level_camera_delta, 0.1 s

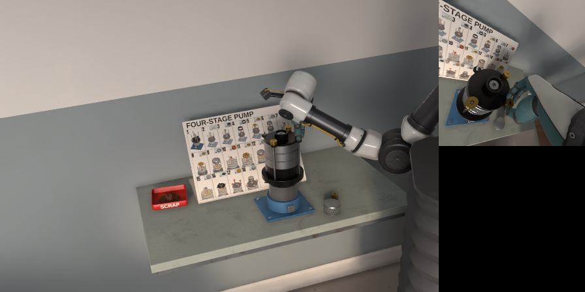R 197 600 1308, 0 100 1, 23 0 97, 13, tips 14 33 124, 23 61 125, 6 59 124, -10 42 56, -22 42 51. Base. Camera 880, -4 43 90, 100 9 0

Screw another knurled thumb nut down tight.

R499500500500498500487t500499500i500501500m500501500r500499500l500500500 B500500500
